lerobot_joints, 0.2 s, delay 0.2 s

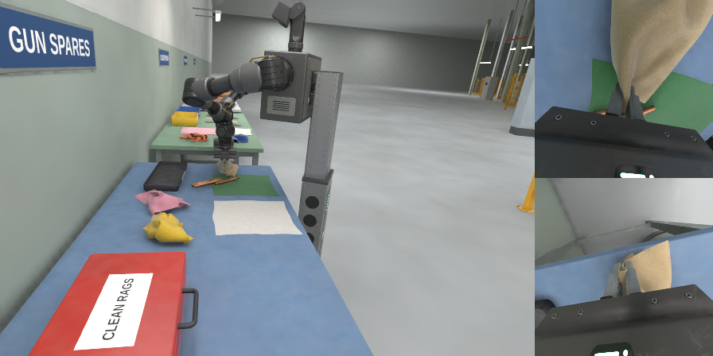R joints 80 23 -123 97 -54 -13 46, 459 -201 832, 0 0 -100, -90 -45 0, 8. L joints 76 -8 -121 94 -62 -15 128, 367 -15 832, 0 0 -100, -90 -44 0, 8. Torso joints 847. Base. Camera -291 1475 1351, 26 -91 -32, -95 -30 7
{"right_j1.pos": 80.2, "right_j2.pos": 23.2, "right_j3.pos": -122.9, "right_j4.pos": 97.1, "right_j5.pos": -54.5, "right_j6.pos": -13.1, "right_j7.pos": 45.9, "right_grip.pos": 7, "left_j1.pos": 76.4, "left_j2.pos": -7.8, "left_j3.pos": -120.9, "left_j4.pos": 93.7, "left_j5.pos": -61.7, "left_j6.pos": -15.2, "left_j7.pos": 127.8, "left_grip.pos": 7, "t1.pos": 847.3, "forward.pos": 0.0, "left.pos": 0.0, "turn_left.pos": 0.0}

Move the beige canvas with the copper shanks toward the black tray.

{"right_j1.pos": 80.6, "right_j2.pos": 23.4, "right_j3.pos": -122.8, "right_j4.pos": 97.6, "right_j5.pos": -54.8, "right_j6.pos": -13.0, "right_j7.pos": 46.1, "right_grip.pos": 21, "left_j1.pos": 77.5, "left_j2.pos": -8.2, "left_j3.pos": -121.7, "left_j4.pos": 94.6, "left_j5.pos": -61.0, "left_j6.pos": -14.6, "left_j7.pos": 128.9, "left_grip.pos": 35, "t1.pos": 845.2, "forward.pos": 0.0, "left.pos": 0.0, "turn_left.pos": 0.0}
